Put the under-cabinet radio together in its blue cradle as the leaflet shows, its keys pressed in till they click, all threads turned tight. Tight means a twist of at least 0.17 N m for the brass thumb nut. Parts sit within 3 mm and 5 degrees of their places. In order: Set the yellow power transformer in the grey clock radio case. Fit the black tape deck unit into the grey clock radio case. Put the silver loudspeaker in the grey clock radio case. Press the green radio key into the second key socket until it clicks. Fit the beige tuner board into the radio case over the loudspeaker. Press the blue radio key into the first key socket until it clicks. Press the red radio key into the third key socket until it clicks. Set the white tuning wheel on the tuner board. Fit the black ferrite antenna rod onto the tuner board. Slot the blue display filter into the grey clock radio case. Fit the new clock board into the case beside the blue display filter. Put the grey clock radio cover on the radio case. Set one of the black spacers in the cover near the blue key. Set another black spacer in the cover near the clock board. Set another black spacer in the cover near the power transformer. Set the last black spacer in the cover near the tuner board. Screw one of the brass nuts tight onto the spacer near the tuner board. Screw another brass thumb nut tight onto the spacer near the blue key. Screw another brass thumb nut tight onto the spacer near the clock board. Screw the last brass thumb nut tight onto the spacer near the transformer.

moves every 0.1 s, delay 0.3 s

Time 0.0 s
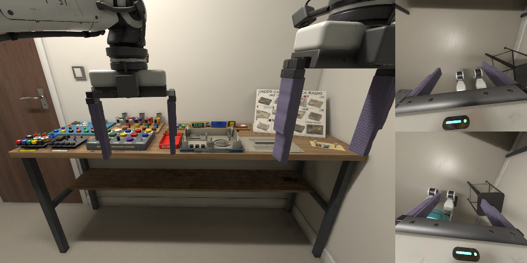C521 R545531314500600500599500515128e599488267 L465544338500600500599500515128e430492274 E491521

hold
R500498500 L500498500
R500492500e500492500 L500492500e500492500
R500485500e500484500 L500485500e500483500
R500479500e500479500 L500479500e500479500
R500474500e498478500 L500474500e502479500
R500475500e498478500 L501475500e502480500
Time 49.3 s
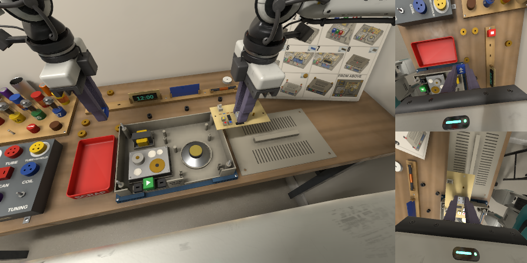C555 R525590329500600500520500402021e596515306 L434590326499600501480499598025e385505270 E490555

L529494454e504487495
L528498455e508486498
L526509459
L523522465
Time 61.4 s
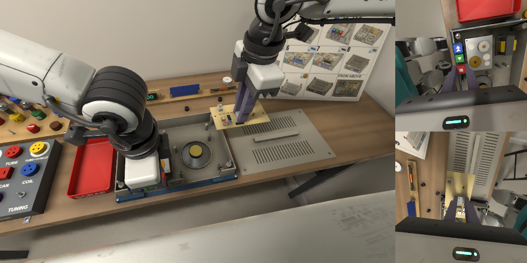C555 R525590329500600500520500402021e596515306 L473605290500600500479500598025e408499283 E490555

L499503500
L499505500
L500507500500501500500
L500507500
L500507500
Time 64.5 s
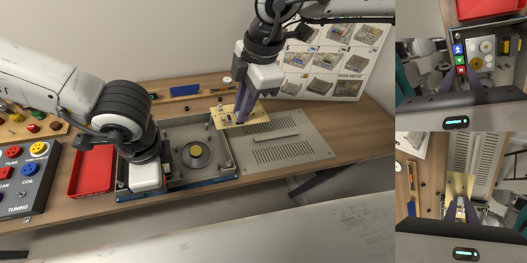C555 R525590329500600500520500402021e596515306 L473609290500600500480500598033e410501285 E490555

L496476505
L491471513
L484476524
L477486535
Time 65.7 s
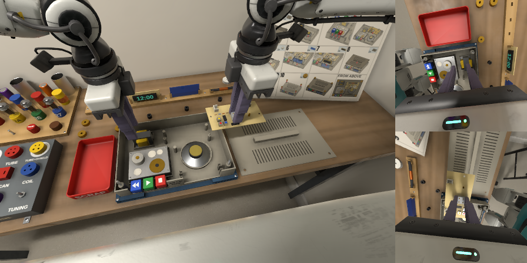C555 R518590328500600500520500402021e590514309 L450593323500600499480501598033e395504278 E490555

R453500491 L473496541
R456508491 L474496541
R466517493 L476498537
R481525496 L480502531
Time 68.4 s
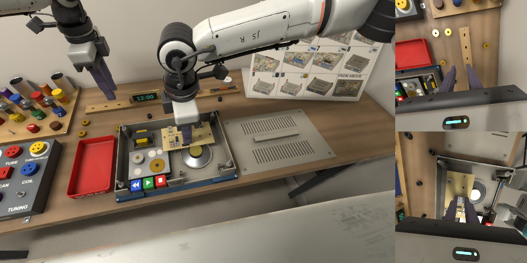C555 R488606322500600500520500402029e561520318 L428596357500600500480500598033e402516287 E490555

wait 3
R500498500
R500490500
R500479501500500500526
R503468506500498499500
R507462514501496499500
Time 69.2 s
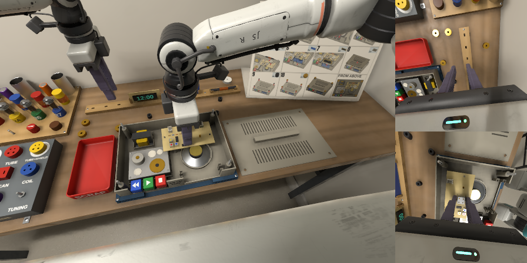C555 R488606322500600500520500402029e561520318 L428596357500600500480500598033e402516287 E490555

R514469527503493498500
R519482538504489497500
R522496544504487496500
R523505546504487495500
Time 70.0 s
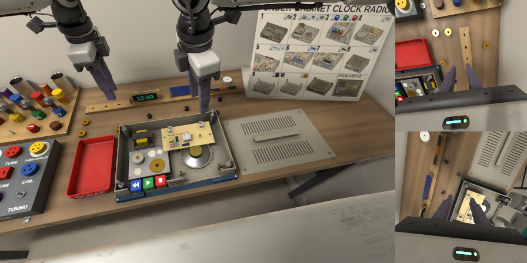C555 R500590346506599508543505410055e567515316 L428596357500600500480500598033e402516287 E490555

R523509546504487495500
R523509546504487494500
R523509546504487494500
R522509546504487494500
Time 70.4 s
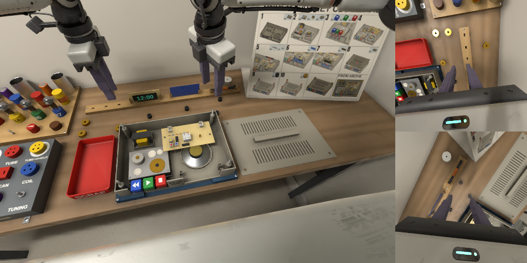C555 R510594367511598515560506420055e566518317 L428596357500600500480500598033e402516287 E490555

R522509545504487494500
R520511542504488494500
R515516533503491495500
R510521523502493497500
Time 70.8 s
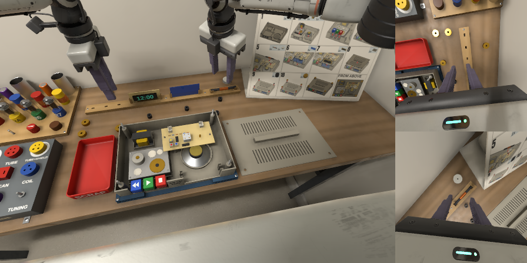C555 R521599387516596523575503434055e561524319 L428596357500600500480500598033e402516287 E490555

R505521513502496498500
R502517506
R499510502
R499505500
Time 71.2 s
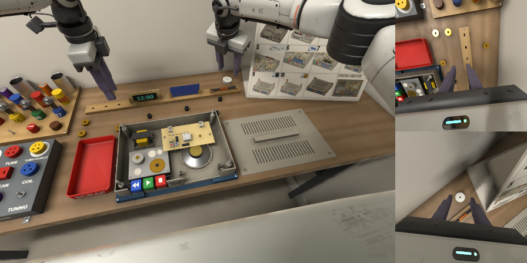C555 R527606400519594527583500444055e556531319 L428596357500600500480500598033e402516287 E490555

hold
hold
hold
R500505501
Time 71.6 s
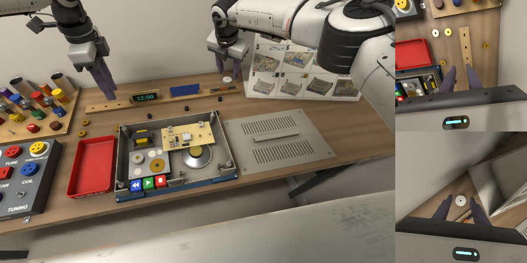C555 R527610401519594528583500445055e555533319 L428596357500600500480500598033e402516287 E490555

R501510501
R501513501
R501511500
R500507500
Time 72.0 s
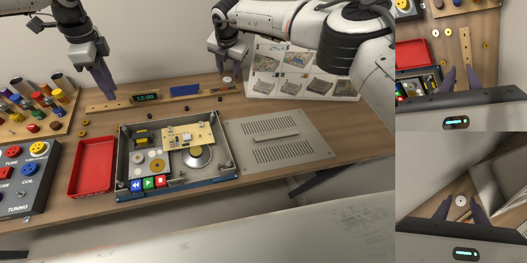C555 R527612401519594529583500445055e554534319 L428596357500600500480500598033e402516287 E490555

hold
hold
R500500500500499500460
R500500500500500500460
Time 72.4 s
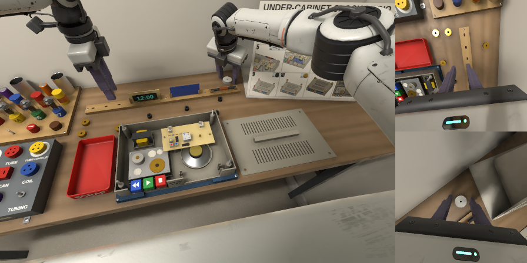C555 R528616401519594529583500445055e554536319 L428596357500600500480500598033e402516287 E490555

R500499500500500500460
hold
R500500500500500500463
hold
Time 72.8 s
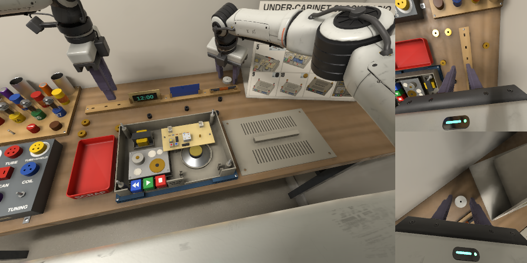C555 R528616401519594529583500445038e554536319 L428596357500600500480500598033e402516287 E490555

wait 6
R500498500
R500489499
R499479495
R494470485
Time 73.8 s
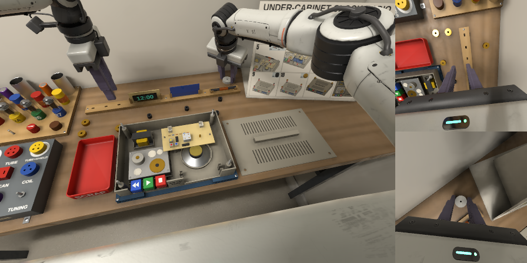C555 R528616401519594529583500445037e554536319 L428596357500600500480500598033e402516287 E490555

R489468473
R486474462
R483483454
R482488451e513479495
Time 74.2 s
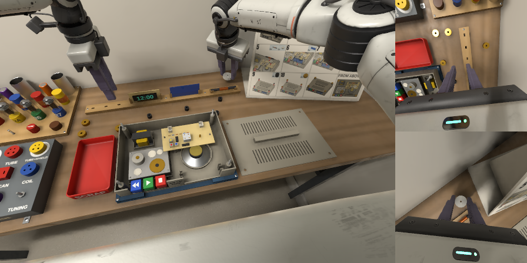C555 R526607398519594529584500445037e558530319 L428596357500600500480500598033e402516287 E490555

R482489451
R481489451
R481489451
R481489451
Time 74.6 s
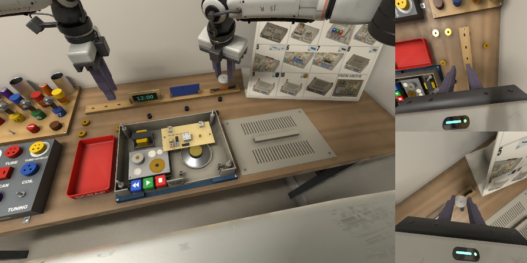C555 R518598377519594530584501445037e568518317 L428596357500600500480500598033e402516287 E490555

R481489451
R480489450
R481490450
R481495452e483488498
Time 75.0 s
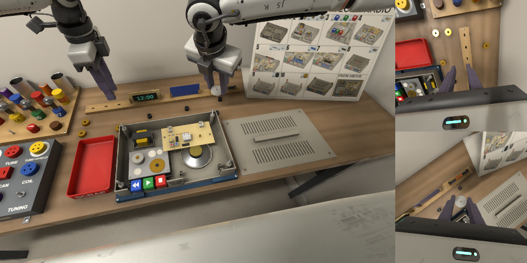C555 R510593355519594529584501445037e568512315 L428596357500600500480500598033e402516287 E490555

R482501455
R486513465
R491524477
R496525489
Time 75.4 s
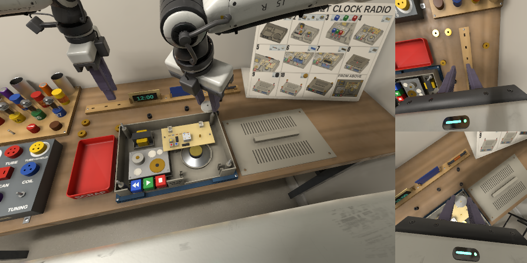C555 R503589336519594529583500445037e563508314 L428596357500600500480500598033e402516287 E490555

R499520496
R500512498
R499505500
hold
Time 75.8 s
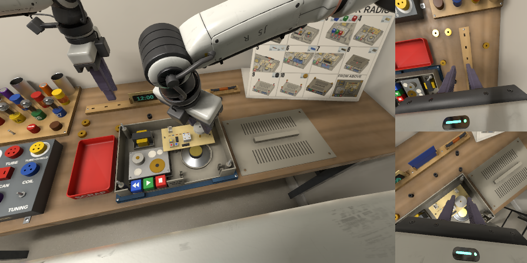C555 R499598325519594529583500445037e556512316 L428596357500600500480500598033e402516287 E490555

hold
hold
R501502500
R501505500
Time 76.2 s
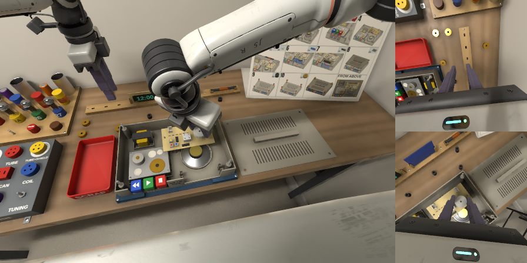C555 R498601325519594529583500445037e556512316 L428596357500600500480500598033e402516287 E490555

R500508500
R500509500
R500508500
R500508500
hold
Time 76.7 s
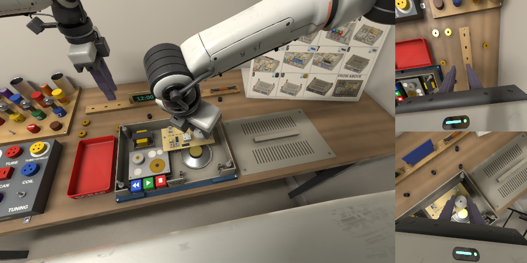C555 R499603325519594528583500445037e555514317 L428596357500600500480500598033e402516287 E490555

hold
hold
R500500500500500500510
R500500500500500500505
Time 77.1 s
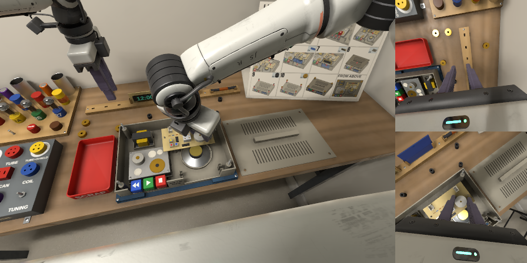C555 R499606325519594529583500445037e555515317 L428596357500600500480500598033e402516287 E490555

hold
hold
hold
hold
hold
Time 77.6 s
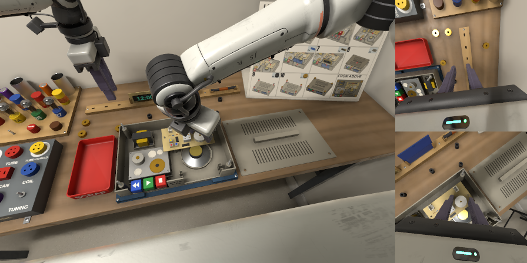C555 R499606325519594529583500445042e555515317 L428596357500600500480500598033e402516287 E490555

hold
R500494500
R500484500
R501473504499501501486
R504462511499504502500
R508465521499508504500
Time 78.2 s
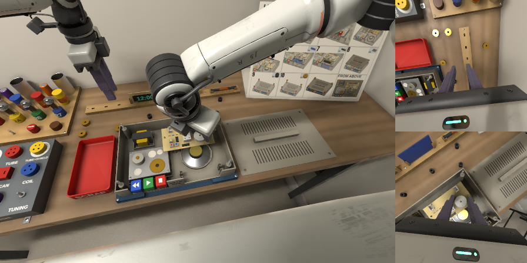C555 R499604325519594529584500445042e556514316 L428596357500600500480500598033e402516287 E490555

R513480533497512506500
R516496541496515507500e524505499
R517507543496516507500
R517512544497516507500
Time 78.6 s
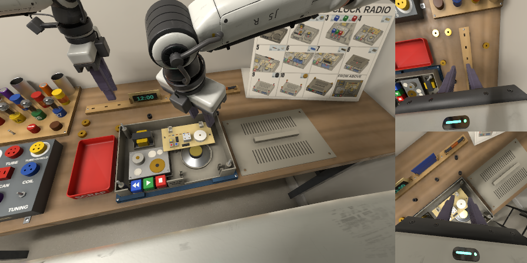C555 R501590332517595525578503438028e565509315 L428596357500600500480500598033e402516287 E490555

R517514544497516507500
R517513543496516506500
R516513543496516506500
R516513543496516506500
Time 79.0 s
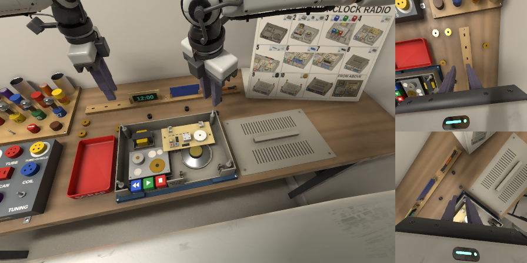C555 R509593351511598515560506420028e572516316 L428596357500600500480500598033e402516287 E490555

R516512542496516505500
R514513538496514504500
R511514532497512503500
R507516523498508502500
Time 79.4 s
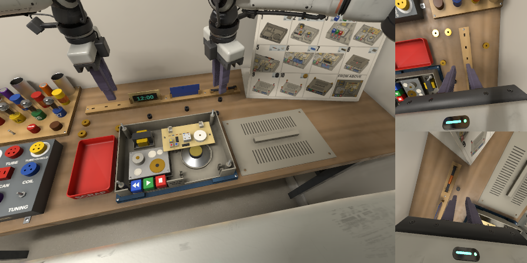C555 R516599370504600505538503407028e569524318 L428596357500600500480500598033e402516287 E490555

R504517513499504501500
R501514505
R500508502501501500500
R499503500
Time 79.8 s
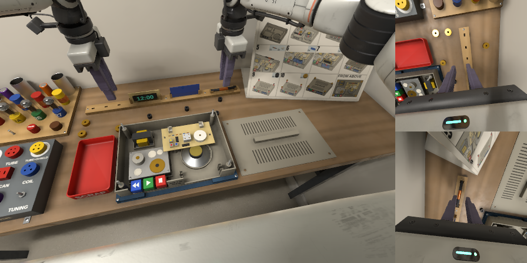C555 R521605382500600499523499403028e560531319 L428596357500600500480500598033e402516287 E490555

hold
hold
hold
R500505500
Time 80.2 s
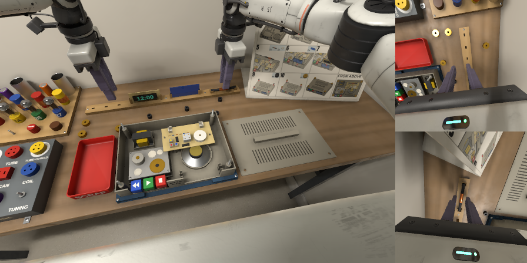C555 R521608383500600500521500402028e560532319 L428596357500600500480500598033e402516287 E490555

R500511499500501500500
R500513499
R500511500
R500507500
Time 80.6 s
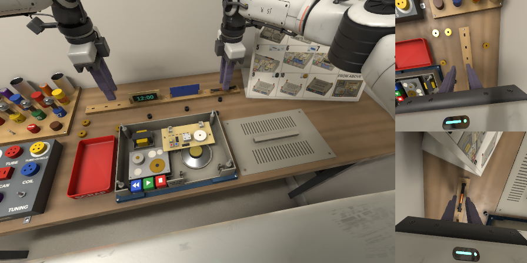C555 R521611383500600500521500402028e560533319 L428596357500600500480500598033e402516287 E490555

R500502500
hold
R500500500500500500472
hold
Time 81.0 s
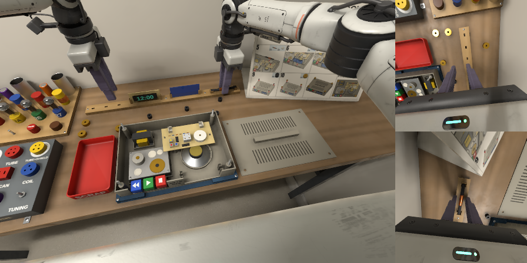C555 R521614383500600500520500402028e560535319 L428596357500600500480500598033e402516287 E490555

hold
hold
hold
hold
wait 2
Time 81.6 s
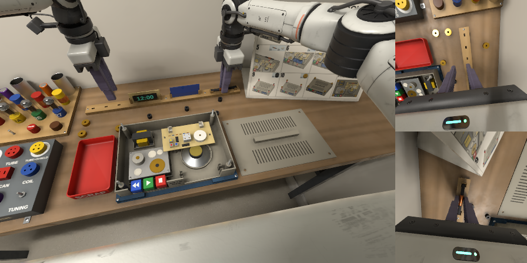C555 R521614383500600500520500402009e560535319 L428596357500600500480500598033e402516287 E490555

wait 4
R500498500
R500490500
R499479499
R497467496
R493461490
R486465479
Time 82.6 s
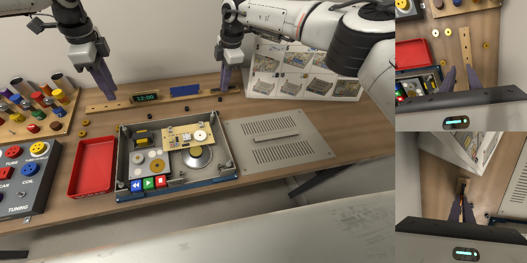C555 R521611383500600500520500402009e560533319 L428596357500600500480500598033e402516287 E490555

R479473468
R475484462e510482496
R473494459
R473500458
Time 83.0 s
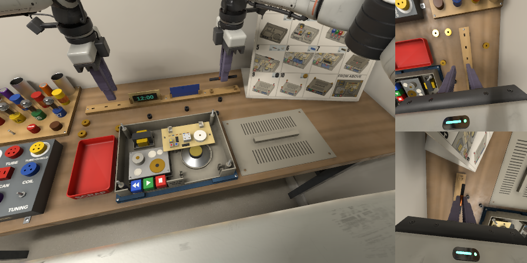C555 R517597378500600500520500402009e564525319 L428596357500600500480500598033e402516287 E490555

R473500459
R472500459
R472500458
R473501459
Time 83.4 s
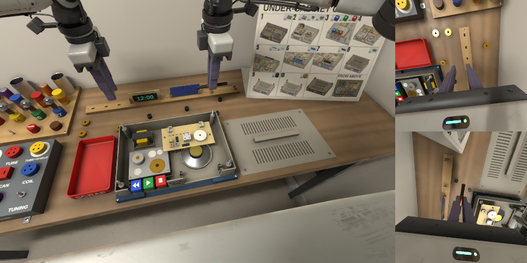C555 R504593358501600501520500402009e567519317 L428596357500600500480500598033e402516287 E490555

R475503463
R480510470
R486517479e490502501
R492519489
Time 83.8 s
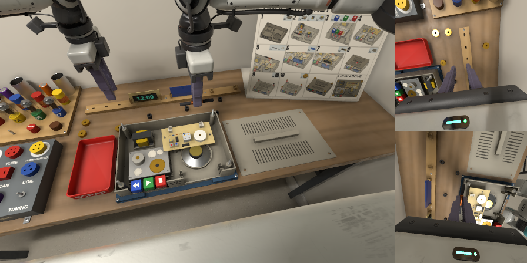C555 R494593342500600500520500402009e564517317 L428596357500600500480500598033e402516287 E490555

R496515495
R499510499
R500504500
hold
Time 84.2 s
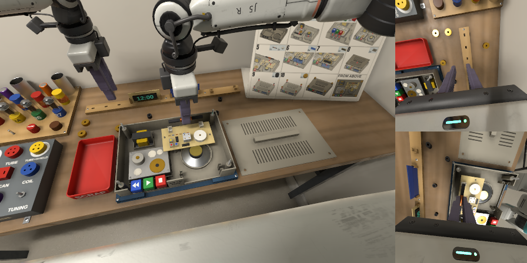C555 R487599332500600500520500402009e559518318 L428596357500600500480500598033e402516287 E490555

hold
hold
R501502500
R501505501
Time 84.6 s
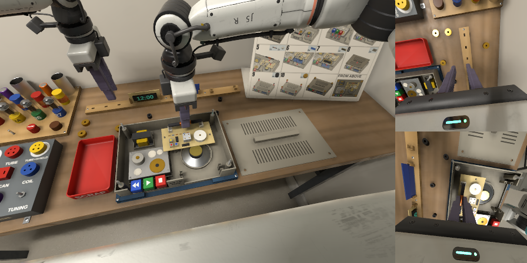C555 R487602331500600500520500402009e559519318 L428596357500600500480500598033e402516287 E490555

R501507501
R500508500
R500508500
R500508500
R500505500
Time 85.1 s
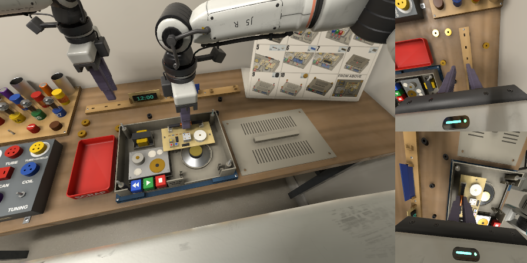C555 R487604332500600500520500402009e559520318 L428596357500600500480500598033e402516287 E490555

hold
hold
R500500500500500500510
hold
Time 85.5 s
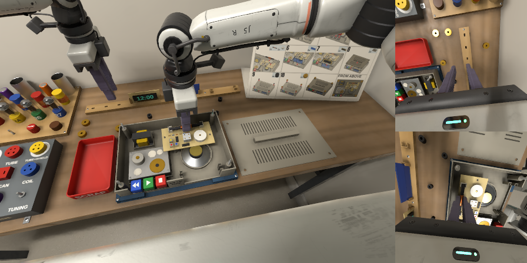C555 R487607332500600500520500402009e559522318 L428596357500600500480500598033e402516287 E490555

hold
hold
hold
hold
hold
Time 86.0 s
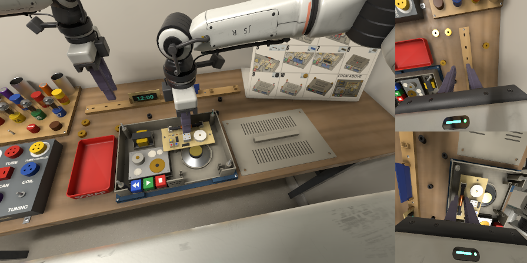C555 R487607332500600500520500402019e559522318 L428596357500600500480500598033e402516287 E490555

hold
R500494500
R500484500
R499479510500500502503
R498480528499500504500
R497486542498500506500
R496494549498500508500
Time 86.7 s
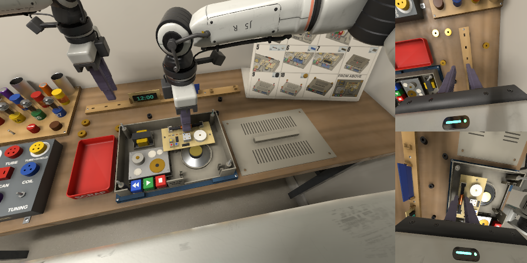C555 R487602332500600500521500402019e560519318 L428596357500600500480500598033e402516287 E490555

R495498551499500508500
R495499551499500508500
R496499548499500508500
R496499542500500507500
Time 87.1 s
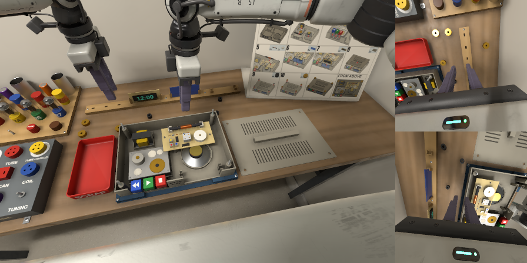C555 R486597348491600497520499402022e560522318 L428596357500600500480500598033e402516287 E490555

R497502532501500505500
R497507521501500503500 L500500500
R498508512501500502500
R499506505
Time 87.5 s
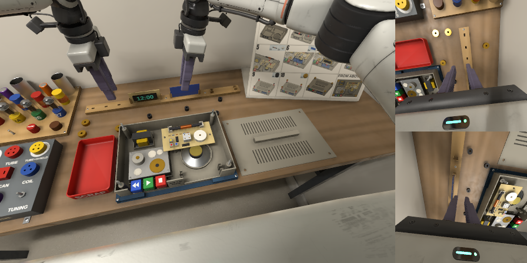C555 R484597369480598495520499402022e551529319 L428596357500600500480500598033e402516287 E490555

hold
hold
hold
R501507501
